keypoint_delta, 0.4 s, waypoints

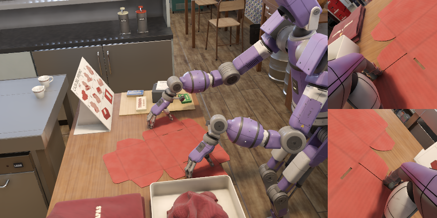R -67 925 1399, 5 99 12, -91 9 -40, 96, tips 15 -12 123, 21 106 124, 4 105 125, -13 107 122. L 100 925 1025, 12 99 -4, 91 -9 41, 96, tips 15 12 123, 21 -106 124, 5 -105 126, -13 -107 122. Base. Camera 1764, -3 52 86, 100 6 0

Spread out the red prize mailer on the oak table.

R499502502503498497503500499t500500500i500498501m500499501r500500500 L500502500501499501502501499t500500500i500500500m499500501 B490524480
